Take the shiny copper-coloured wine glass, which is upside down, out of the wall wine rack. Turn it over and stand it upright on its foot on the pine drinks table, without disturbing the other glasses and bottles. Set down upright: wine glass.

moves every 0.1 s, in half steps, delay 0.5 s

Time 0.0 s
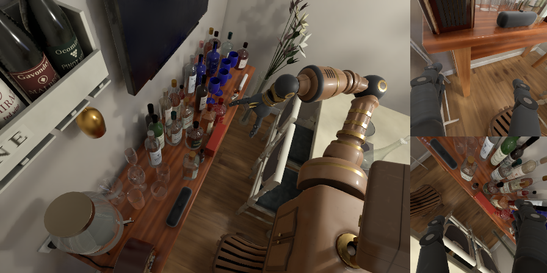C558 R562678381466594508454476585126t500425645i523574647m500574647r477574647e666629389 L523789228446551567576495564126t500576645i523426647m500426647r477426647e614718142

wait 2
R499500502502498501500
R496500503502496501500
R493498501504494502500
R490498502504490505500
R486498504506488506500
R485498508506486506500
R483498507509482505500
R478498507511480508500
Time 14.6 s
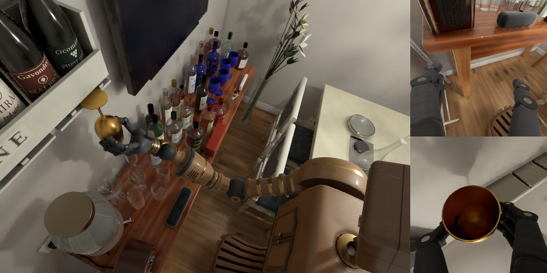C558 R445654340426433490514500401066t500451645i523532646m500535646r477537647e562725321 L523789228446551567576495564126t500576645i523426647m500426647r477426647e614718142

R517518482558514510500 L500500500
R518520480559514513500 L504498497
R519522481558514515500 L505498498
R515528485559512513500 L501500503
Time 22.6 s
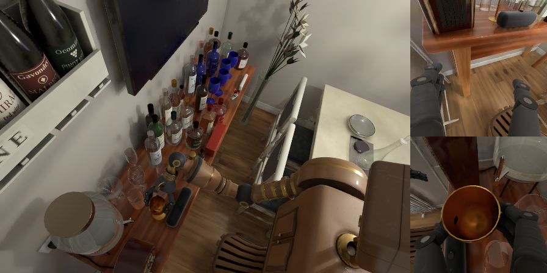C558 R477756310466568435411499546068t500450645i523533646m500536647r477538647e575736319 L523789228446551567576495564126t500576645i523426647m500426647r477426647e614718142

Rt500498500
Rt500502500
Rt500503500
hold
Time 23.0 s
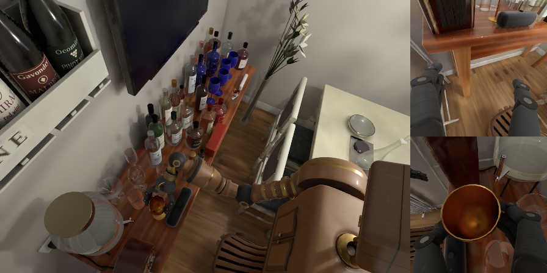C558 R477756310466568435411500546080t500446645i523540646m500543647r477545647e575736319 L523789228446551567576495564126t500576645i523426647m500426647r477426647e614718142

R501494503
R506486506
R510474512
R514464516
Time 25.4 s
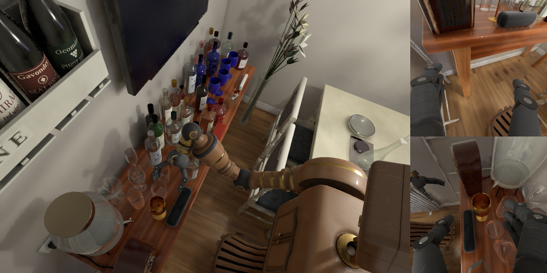C558 R489722325466568435411500546094t500443645i523555646m500555647r477555647e572732335 L523789228446551567576495564126t500576645i523426647m500426647r477426647e614718142

hold
hold
hold
hold
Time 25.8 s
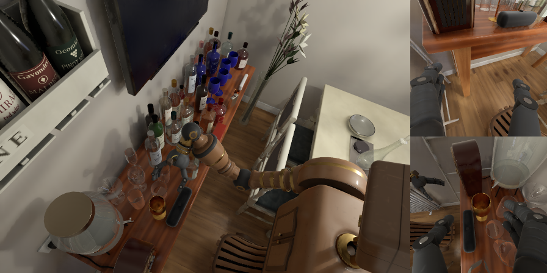C558 R489722325466568435411500546094t500443645i523555646m500555647r477555647e572732335 L523789228446551567576495564126t500576645i523426647m500426647r477426647e614718142

hold
hold
hold
hold
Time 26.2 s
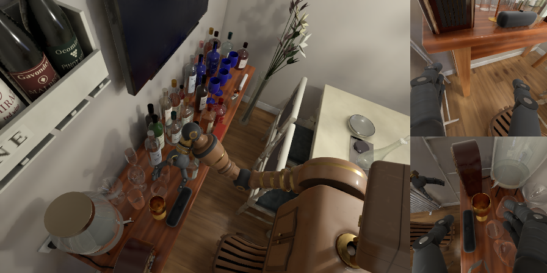C558 R489722325466568435411500546094t500443645i523555646m500555647r477555647e572732335 L523789228446551567576495564126t500576645i523426647m500426647r477426647e614718142

hold
hold
hold
hold
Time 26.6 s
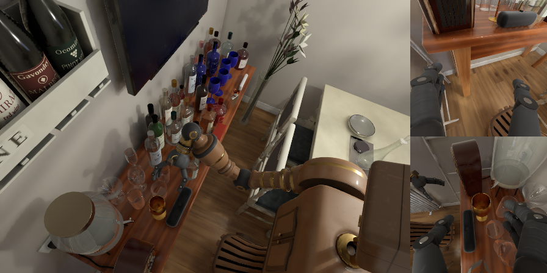C558 R489722325466568435411500546094t500443645i523555646m500555647r477555647e572732335 L523789228446551567576495564126t500576645i523426647m500426647r477426647e614718142

done
